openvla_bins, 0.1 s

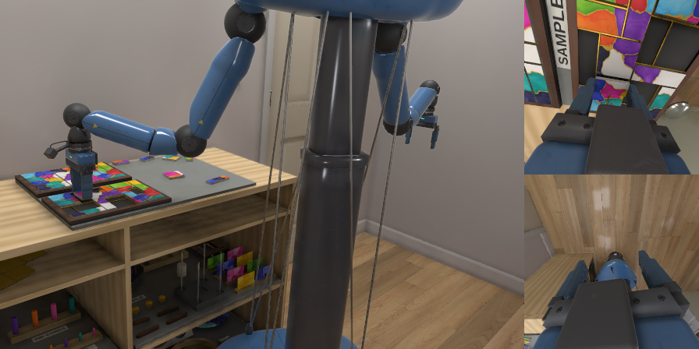R 656 -130 1865, -6 95 30, 80 23 -56, 94. L -532 48 1329, -6 95 30, 69 26 -68, 59. Base. Camera 532, 6 -95 -30

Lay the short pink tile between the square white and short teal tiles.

128 128 128 128 128 128 255 128 129 128 128 128 128 145 128 128 128
